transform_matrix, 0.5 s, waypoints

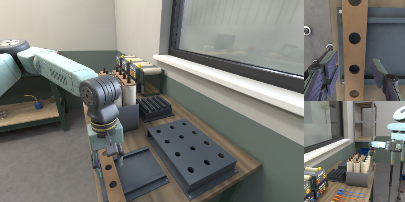R 456 -207 25, 0 0 -100, 64 -77 0, 53. Base. Camera 181 -388 403, 88 18 -44, 22 -97 5
matrix: 0.770 0.639 -0.001 0.456 0.639 -0.770 0.002 -0.207 0.000 -0.002 -1.000 0.025; gripper: 0.053
base: 0.000 0.000 0.000

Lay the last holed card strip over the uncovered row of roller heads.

matrix: 0.770 0.638 -0.001 0.457 0.638 -0.770 -0.001 -0.207 -0.001 0.000 -1.000 -0.015
